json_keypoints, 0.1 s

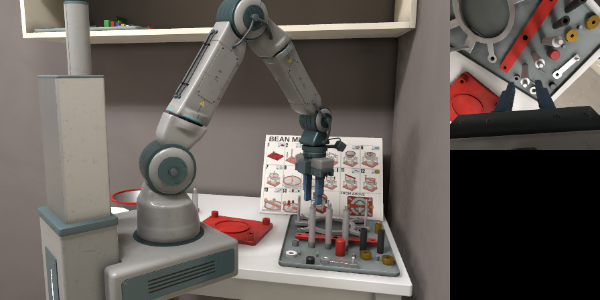R 490 -53 149, 0 0 -100, -14 -99 0, 36. Base. Camera -401 -861 495, 58 80 -17, 81 -59 0
{"arm": {"points": [490.0, -53.1, 268.8, 493.7, -25.2, 148.8, 485.8, -80.6, 148.7]}, "base": [0.0, 0.0, 0.000]}

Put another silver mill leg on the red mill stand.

{"arm": {"points": [489.8, -54.1, 239.7, 493.6, -26.2, 119.7, 485.7, -81.6, 119.6]}, "base": [0.1, 0.0, 0.000]}
